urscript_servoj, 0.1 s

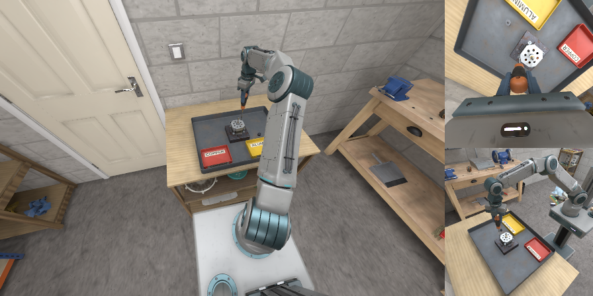R joints 29 50 34 60 -26 77 -42, 690 -142 259, 1 0 -100, -69 73 0, 31. Torso joints 552. Base. Camera -5 134 756, 60 -13 -79, -21 -98 0
servoj([0.5079, 0.8645, 0.6011, 1.0482, -0.4562, 1.3450, -0.7403])
rq_move(184)
set_torso([0.552])
set_base([0.000, 0.000, 0.0000])

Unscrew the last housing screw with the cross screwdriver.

servoj([0.5527, 0.9057, 0.7160, 1.0336, -0.5424, 1.3794, -1.2245])
rq_move(255)
set_torso([0.551])
set_base([0.000, 0.000, 0.0004])
